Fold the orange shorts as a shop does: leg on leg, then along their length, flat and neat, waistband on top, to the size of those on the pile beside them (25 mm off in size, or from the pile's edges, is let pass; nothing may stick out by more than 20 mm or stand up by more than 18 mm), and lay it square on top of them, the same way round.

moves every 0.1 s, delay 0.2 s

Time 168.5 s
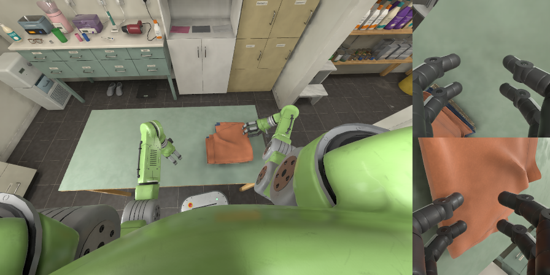C563 R563692356433574498426433498038t519473647i518527647m482527647r482474647e567624293 L452686312515598488423519561045t518531647i518469647m482469647r482531647e447628242 E488563

R480492489500500491500
R481494490500500491500
R481494491500500491500
R479494490500500490500
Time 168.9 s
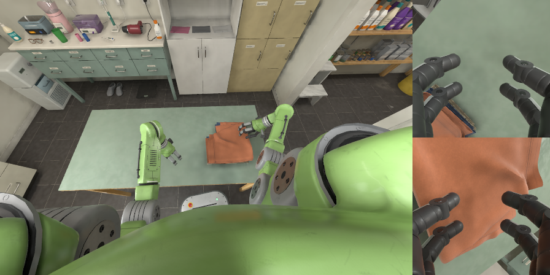C563 R557690354441581498419441498045t519469647i518531647m482531647r482469647e562627288 L453685313515598488423519561045t518531647i518469647m482469647r482531647e448629244 E488563

R478493489500500489500
R477492488500500489500
R475492488500500489500
R473495488500499489500
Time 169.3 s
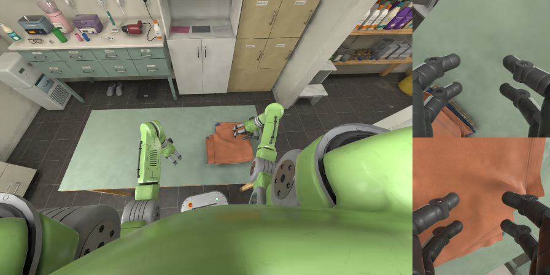C563 R548687349456590499410456498046t519469647i518531647m482531647r482469647e552629276 L453686313515598488423519561045t518531647i518469647m482469647r482531647e448628243 E488563

R472498488500499489500
R470501489500500490500
R469504489501500490500
R469506489501500490500
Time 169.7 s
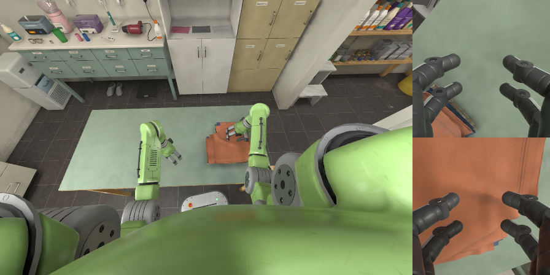C563 R539686345470595499405470498046t519469647i518531647m482531647r482469647e548629271 L453686313515598488423519561045t518531647i518469647m482469647r482531647e448629244 E488563

R469506489500500491500
R470505490500500491500
R472504491500500492500
R474504491500500492500
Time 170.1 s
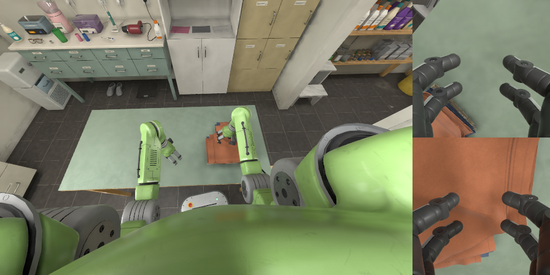C563 R526689341484599499401484498046t519469647i518531647m482531647r482469647e545630265 L453686313515598488423519561045t518531647i518469647m482469647r482531647e448629244 E488563

R476504492500500493500
R477504492501500493500
R480504493501500494500
R488502495
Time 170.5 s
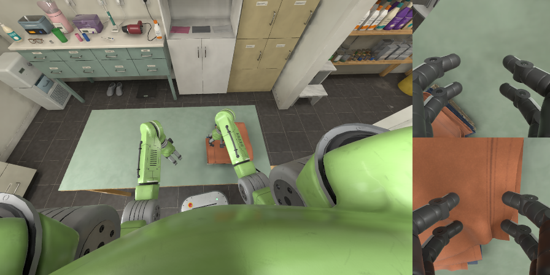C563 R515691338497600500400497498046t519469647i518531647m482531647r482469647e542630265 L453686313515598488423519561045t518531647i518469647m482469647r482531647e448629244 E488563

R496500498
hold
hold
hold
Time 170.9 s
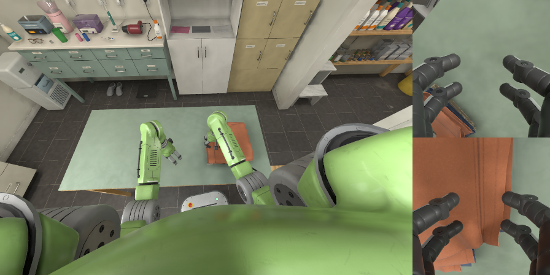C563 R512692337500600500400500498046t519469647i518531647m482531647r482469647e541630265 L453686313515598488423520561045t518531647i518469647m482469647r482531647e448629244 E488563

R500503499
R499507499
R499510498
R499511498
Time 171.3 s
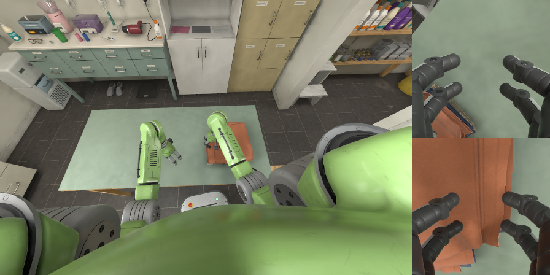C563 R512693337500600500400500498046t519469647i518531647m482531647r482469647e541630265 L453686313515598488423519561045t518531647i518469647m482469647r482531647e448629244 E488563

R500512498
R499512498500500500500
R500513498
R499513498
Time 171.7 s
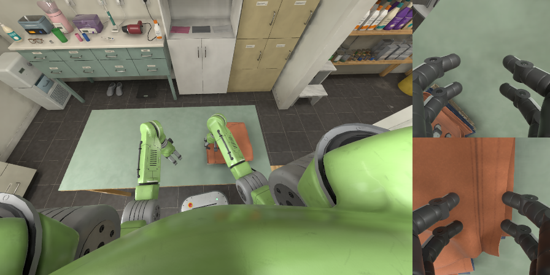C563 R511698337500600500400500498046t519469647i518531647m482531647r482469647e541631265 L453686313515598488423520561045t518531647i518469647m482469647r482531647e448629244 E488563

R499513498
R499512498
R500512499
R500511499
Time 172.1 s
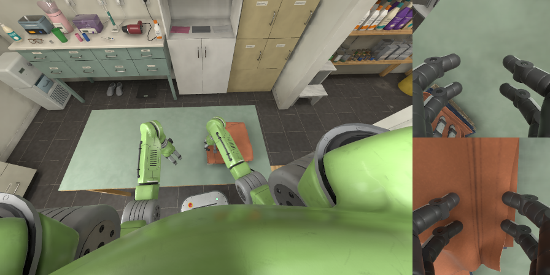C563 R511703336500600500400500497046t519469647i518531647m482531647r482469647e541633266 L453686313515598488423519561045t518531647i518469647m482469647r482531647e448629244 E488563

R500511499
R501511498
R501511498r500501500
hold
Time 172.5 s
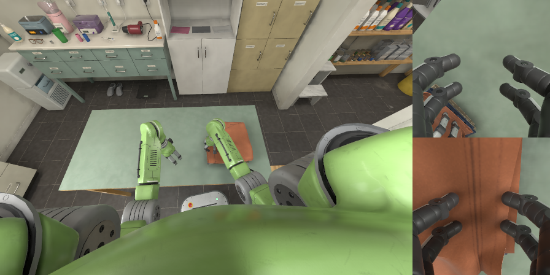C563 R511706337499600501400499497046t519468647i518530646m482530646r482468646e541634267 L453686313515598488423519561045t518531647i518469647m482469647r482531647e448629245 E488563

Ri500502501
R502511499t500501500
hold
R501509498t499502500r500502501
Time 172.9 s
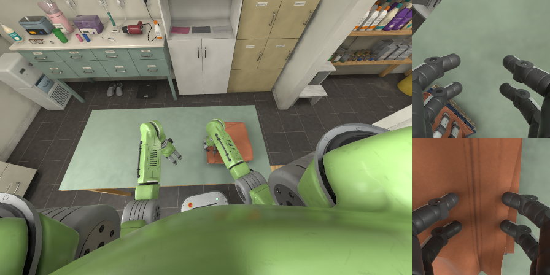C563 R511706337499600501400499497046t519468647i518530646m482530646r482468646e541634267 L453686313515598488423519561045t518531647i518469647m482469647r482531647e448629245 E488563

R501506499i500502501m500501501
R501504499
R501502499m500502501
Rt500501500i500502501r500502500
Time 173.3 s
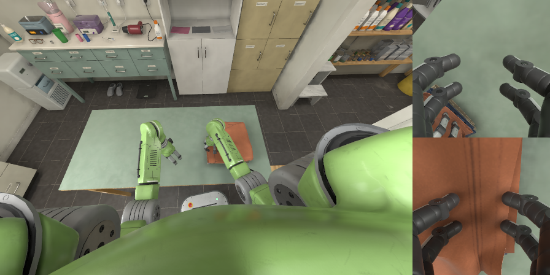C563 R511706337500600501400500497045t518469647i518531646m482531646r482469647e541633267 L453685313515598488423519561045t518531647i518469647m482469647r482531647e448629245 E488563

Rm500501501
hold
hold
R502503499t500505500i500495500m500495500r500506500
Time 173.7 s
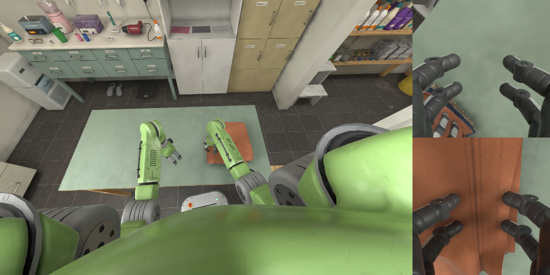C563 R511706337499600500400500497045t518470647i518531647m482531647r482469647e541633266 L453685313515598488423519561045t518531647i518469647m482469647r482531647e448629244 E488563

Rr500505500
R503503499t500505500i500495500r500505500
R504503498t500505500i500494500m500495500r500505500
R505503498t500505500m500495500r500505500
R505503498t500505500i500494500m500495500r500505500
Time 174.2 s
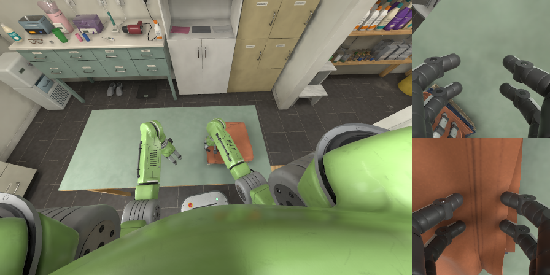C563 R511706337499600500400499497038t518474647i518528647m482529647r482473647e541633266 L453686313515598488423520561045t518531647i518469647m482469647r482531647e448629244 E488563

R504503498t500506500i500494500m500494500r500505500
R504503498t500506500i500494500r500505500
R504503498t500506500i500493500m500494500r500506500
R505503498t500506500i500493500m500494500r500506500
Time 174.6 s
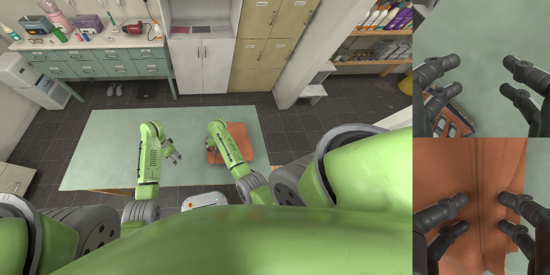C563 R512705337499600501400499497029t518480647i518525647m482527647r482478647e542633266 L453686313515598488423520561045t518531647i518469647m482469647r482531647e448629244 E488563

R505503498t500506500i500493499m500494500r500506500
R505503498t500506500i500492499m500493500r500506500
R505503498t500507499i500497498m500493499r500506499
R505503498t500507499i500499499m500493499r500506499
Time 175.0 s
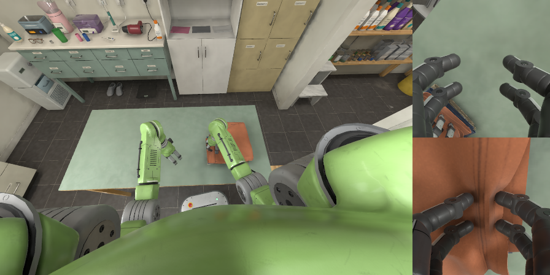C563 R513705337499600501400499497021t518485647i518522648m482524647r482483647e542633265 L453686313515598488423520561045t518531647i518469647m482469647r482531647e448629244 E488563

R504503498t500507499m500493499r500506499
R504503498m500498499r500505500
R504503498t500506499r500505500
R505503498t500506499i500499500r500505500
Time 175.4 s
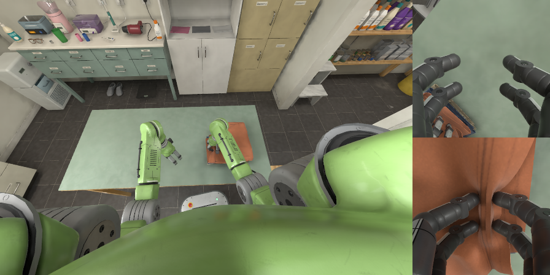C563 R514705337499600501400499497013t518492647i518520647m482520647r482489646e542633265 L453686313515598488423520561045t518531647i518469647m482469647r482531647e448629244 E488563

R505503498m500499500r500505500
Rt500505500i500499500m500499500r500505500
R503503498r500505500
Rt500506497i500490497m500491497r500508496
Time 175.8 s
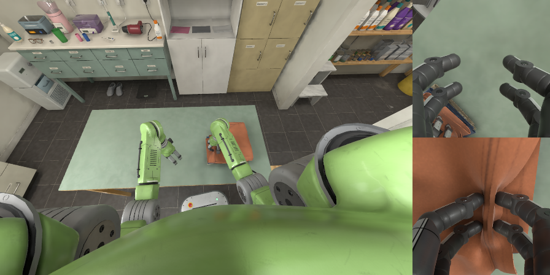C563 R516705337499600500400499497009t518497647i518522647m482522647r482495647e542633265 L453686313515598488423520561045t518531647i518469647m482469647r482531647e448629244 E488563

Rt500516490i500473489m500473489r500523486
Rt501525482i500460479m500460479r500535474
Rt501527481i500458476m500459477r500537471
Rt500526482
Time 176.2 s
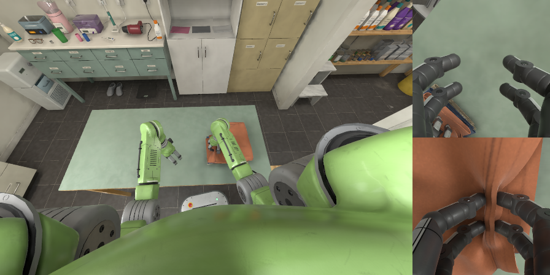C563 R516706337499600500400499497005t518499646i518521646m482519646r482498646e542633265 L453686313515598488423520561045t518531647i518469647m482469647r482531647e448629244 E488563

Ri500460478m500463479r500535472
Ri500462480
Rm500463480
R501503498
R499503498
R498503498
R497503498
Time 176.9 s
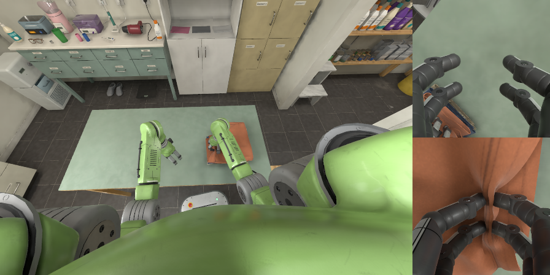C563 R516705337499600500400499497002t518500646i518517644m482516644r482499645e542633265 L453686313515598488423520561045t518531647i518469647m482469647r482531647e448629244 E488563

R496503498
R495503498
R495503498
R495503498
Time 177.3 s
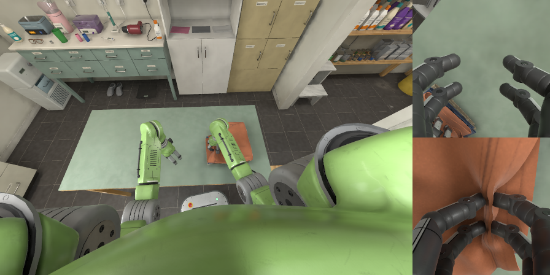C563 R514705337500600500400500497002t518499646i518517644m482516645r482499645e541633265 L453685313515598488423519561045t518531647i518469647m482469647r482531647e448629244 E488563

R494503498
R494503498
hold
hold
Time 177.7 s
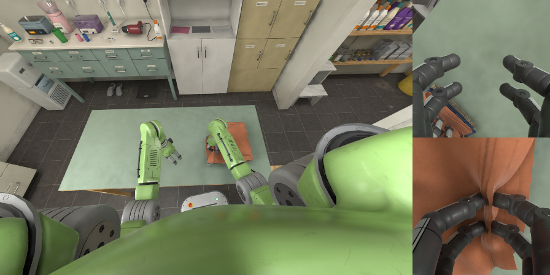C563 R513705337500600500400500497002t518499646i518517644m482516645r482499645e541633266 L453685313515598488423519561045t518531647i518469647m482469647r482531647e448629244 E488563

hold
R500500498
R502498498
R504497498
R506497499
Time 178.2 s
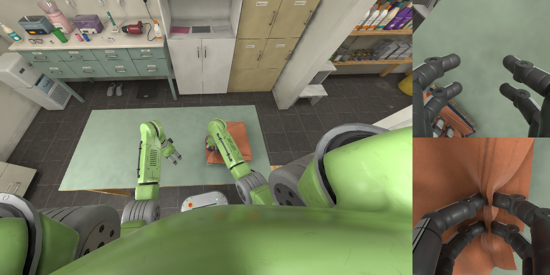C563 R513705337500600500400500497002t518499646i518517644m482516645r482499645e541633265 L453685313515598488423519561045t518531647i518469647m482469647r482531647e448629244 E488563

R508497499
R508498499
R505499499
R502499499
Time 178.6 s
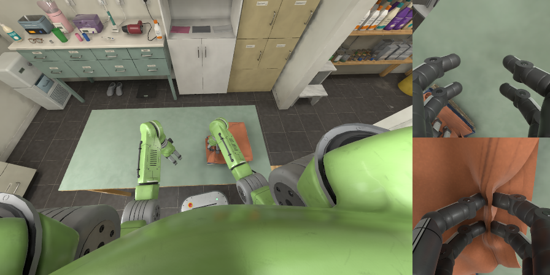C563 R515704336500600500400500497002t518499646i518517644m482516645r482499645e542633264 L453686313515598488423520561045t518531647i518469647m482469647r482531647e448628244 E488563

hold
hold
Ri500463480m500464480r500535473
Rt500516489i500471487m500472487r500524483
Rt500497497i500488497m500489497r500501496
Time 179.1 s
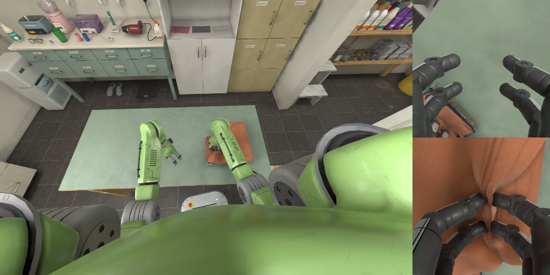C563 R516704336500600500400500497002t518499646i518517644m482516645r482499645e542633264 L453686313515598488423520561045t518531647i518469647m482469647r482531647e448628244 E488563

Rt500483501i500502502m500503502r500483501
Rt500482501i500506503m500505502r500482501
Rt501484501i500509503m500508502r500483501
Rt500493500i500505501m500505501r500491500
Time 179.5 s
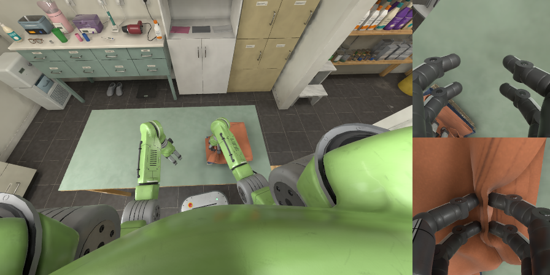C563 R516704336500600500400500497010t518488646i518514645m482515645r482490646e542633264 L453685313515598488423520561045t518531647i518469647m482469647r482531647e448629244 E488563

Rt500500499i500501500m500501500r500498500
Ri500498500m500498500
Rt500505499i500492498m500493498r500507499
R501499499t500508498i500486496m500487496r500513496
R501498499t500510497i500485495m500485495r500515495
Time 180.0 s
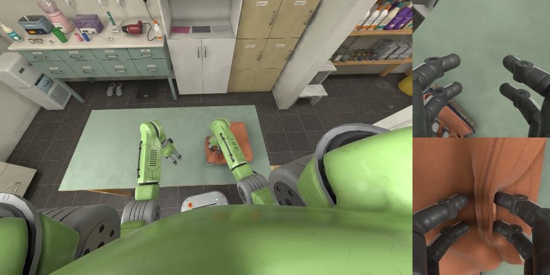C563 R516704336500600500400500497025t518479646i518521647m482520647r482479646e542633264 L453686313515598488423520561045t518531647i518469647m482469647r482531647e448629244 E488563

Rt500497501i500505501m500505501r500496501
Rt500494502i500511503m500510503r500491503
Rt500492502i500513503m500512503r500489503
Rt500497501i500506501m500505501r500495501
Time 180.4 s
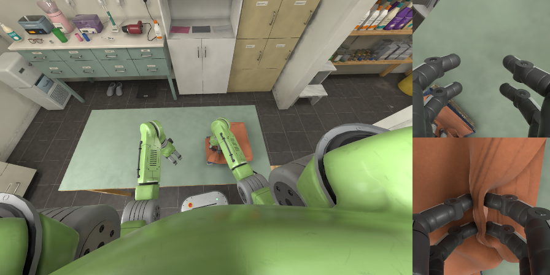C563 R516704336500600500400500497007t518486644i518509644m482511644r482489644e542633264 L453686313515598488423520561045t518531647i518469647m482469647r482531647e448629244 E488563

Ri500501500r500499500
Rt500501500m500499500
Ri500499500r500501500
hold
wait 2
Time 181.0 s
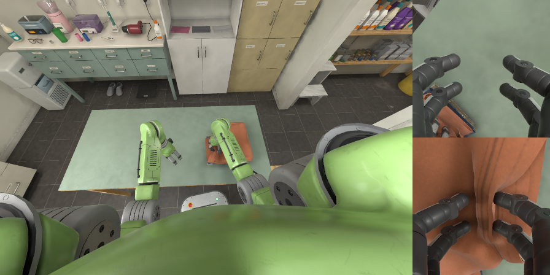C563 R516704336500600500400500497024t518480646i518520646m482520647r482480646e542633264 L453686313515598488423520561045t518531647i518469647m482469647r482531647e448629244 E488563

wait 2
R501492499500500501500 L505500502500498500500t500503500i500497500m500497500r500503500
R502485499 L511500506501496501500
R503480499500500502500 L515500508501495501500m500497500
R503479499500500502500 L516500509501495501500
R502477500500500503500e501497499 L516501509501495501500
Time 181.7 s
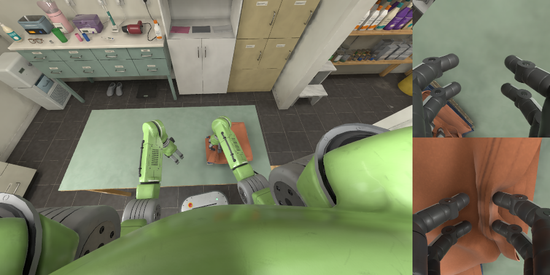C563 R517699336498600500400498497024t518480646i518520646m482520647r482480646e543632263 L456686315515598489420518557050t518533647i518467647m482467647r482533647e448629245 E488563

R504478500499500503500e501497500 L517501510501494502500
R512484503499500504500e501499501 L518501511501494502500e502502505
R520490506500500504500 L519500512502494501500
R525495508500500505500 L520501512501493501500
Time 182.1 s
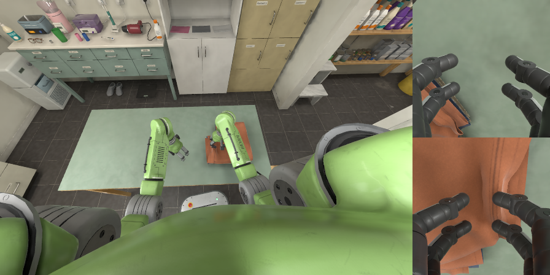C563 R518690336494600500400494497024t518480646i518520646m482520647r482480646e543630262 L462686319513599491416516552051t518534647i518466647m482466647r482534647e449630248 E488563

R527495508500500505500 L521501512501493501500
R528495509500500505500 L521501513502493502500
R528494509500500505500 L521501512502493502500
R528494509499500505500 L521501513502492502500
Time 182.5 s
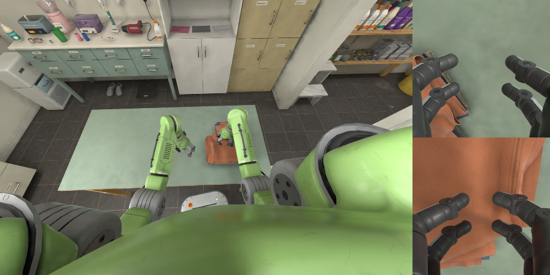C563 R528688340487599500401487497024t518480646i518520646m482520647r482480646e544630263 L470686324512599493411514544051t518534647i518466647m482466647r482534647e451630252 E488563

R528494509500500505500 L521501513501492501500
R528494510500500505500 L522501511501492501500
R528494510500500506500 L523501508501492502500
R528493509500500506500 L523501505501492502500
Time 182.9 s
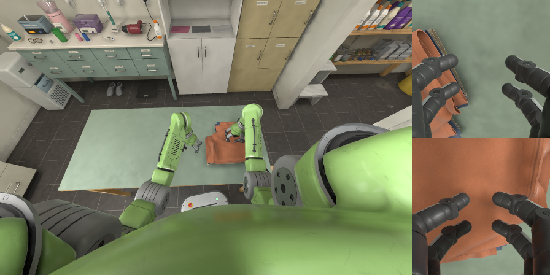C563 R541685345478598499402478498024t518480646i518520646m482520647r482480646e547629268 L480687331509600496406510532051t518534647i518466647m482466647r482534647e455631259 E488563

R528494508500500505500 L522502502501492502500
R528494508500500505500 L522502501501491502500
R527494508500500505500 L522501501501491502500
R525494508500500504500 L521501501501492502500
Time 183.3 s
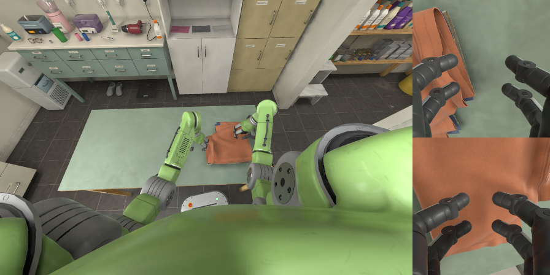C563 R551683348471596499404471497024t518480646i518520646m482520647r482480646e549627273 L488688332506600497403506523051t518534647i518466647m482466647r482534647e457630261 E488563

R524495508500500504500 L520501501501492502500
R523495508500500504500 L519501501501493501500
R523494507500500504500 L519501502501493501500
R521495506500500504500 L517501501500493501500
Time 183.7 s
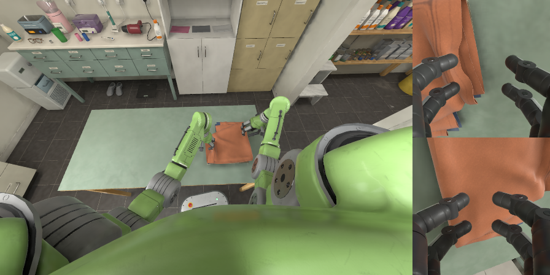C563 R563681352463593499407463497024t518480646i518520646m482520647r482480646e556624282 L498689333503600499400503510051t518534647i518466647m482466647r482534647e462630264 E488563

R519495506500500504500 L516500501500494502500
R518495506500500503500 L515500500500494501500
R516496505500500503500 L513500500501495501500
R510497502 L507500499
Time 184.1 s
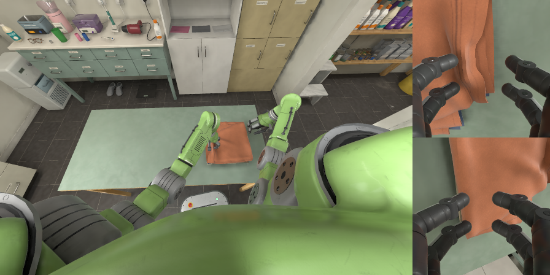C563 R570680355458591498409458497024t518480646i518520646m482520647r482480646e560622286 L504690334500600499400500502051t518534647i518466647m482466647r482534647e465629267 E488563

hold
L499499499
hold
L499499499500499500500
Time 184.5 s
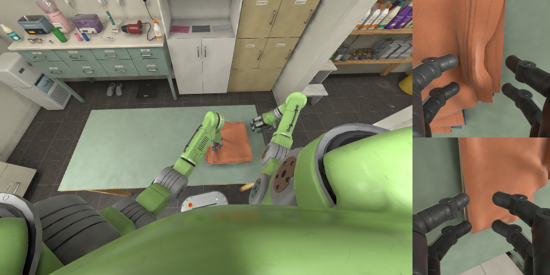C563 R573679356456590498410456497024t518480646i518520646m482520647r482480646e563620289 L507690334499600500400499498051t518534647i518466647m482466647r482534647e467629268 E488563

hold
R499499499 L500500499500500500500
hold
hold
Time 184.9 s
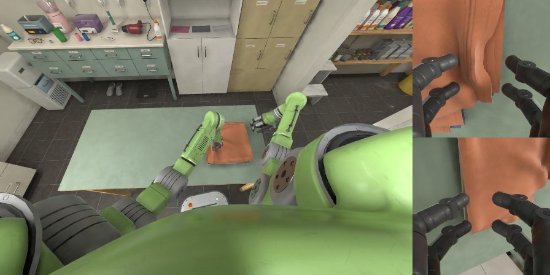C563 R574679356456590498410456497024t518480646i518520646m482520647r482480646e564620289 L507690334499600500400499497051t518534647i518466647m482466647r482534647e468629268 E488563

hold
L499502499
L500506499500500499500
R499500499 L500509499500500498500
L500511499500500498500
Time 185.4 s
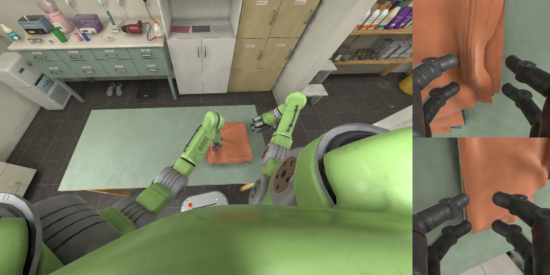C563 R573679356456590498410456497024t518480646i518520646m482520647r482480646e563620289 L507690334499600500400499498051t518534647i518466647m482466647r482534647e468629268 E488563

R499499499 L500511499501500498500
L501511499501500498500
L501512499500500497500
L501512499
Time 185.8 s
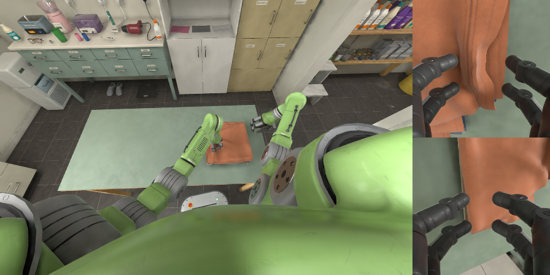C563 R573679356456590498410456497024t518480646i518520646m482520647r482480646e563620289 L508695334502600500400502498051t518534647i518466647m482466647r482534647e467630268 E488563

L500513498500500498500
L499512499
L499512499
L499510499
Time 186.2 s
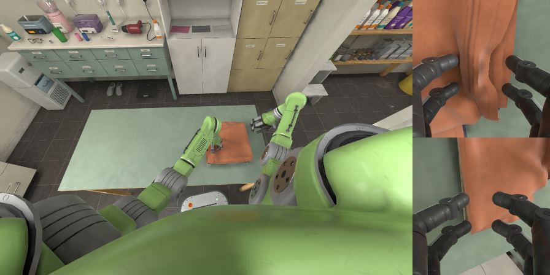C563 R573679356456590498410456497024t518480646i518520646m482520647r482480646e563620289 L508701334505600499400505498051t518534647i518466647m482466647r482534647e467631268 E488563

L499509498
L499507499
L499505499
hold
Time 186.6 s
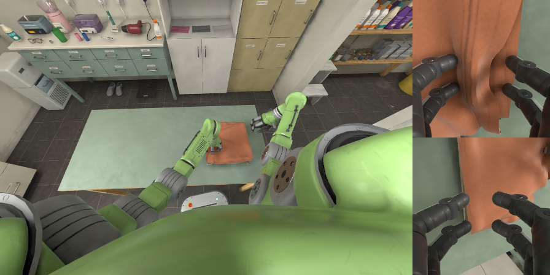C563 R573679356456590498410456497024t518480646i518520646m482520647r482480646e563620289 L508705334505600500400505498051t518534647i518466647m482466647r482534647e467632268 E488563

hold
hold
L500502499t500495500i500505500m500505500r500495500
L501502499
